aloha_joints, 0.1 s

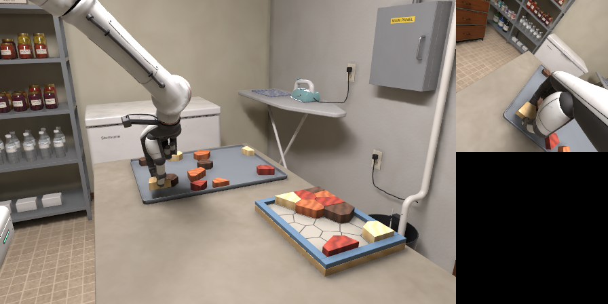R joints -22 31 103 37 56 -126, 527 329 908, 1 0 -100, -11 99 0, 23, tips 21 36 176, 21 97 178, 9 63 92, -14 59 83, -31 59 75. Torso joints 554. Base. Camera 388 -586 1283, 35 88 -32, 93 -38 -2
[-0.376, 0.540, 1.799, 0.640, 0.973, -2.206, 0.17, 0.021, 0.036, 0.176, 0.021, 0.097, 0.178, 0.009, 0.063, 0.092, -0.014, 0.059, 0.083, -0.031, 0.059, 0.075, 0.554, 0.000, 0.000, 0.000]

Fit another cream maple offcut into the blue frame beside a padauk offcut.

[-0.327, 0.501, 1.812, 0.632, 0.968, -2.151, 0.06, 0.022, 0.042, 0.175, 0.022, 0.092, 0.177, 0.009, 0.063, 0.092, -0.015, 0.059, 0.083, -0.030, 0.058, 0.075, 0.554, 0.000, 0.000, 0.000]
